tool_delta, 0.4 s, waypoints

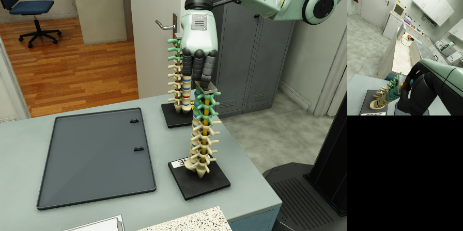R 73 347 596, 0 100 0, -8 0 -100, 11, tips 22 35 128, 24 77 130, 8 52 82, -13 48 73. Base. Camera 686, 0 60 80, 100 0 0

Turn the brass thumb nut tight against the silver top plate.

R501499503500500573489t501511496i502490495m500501494r500501496
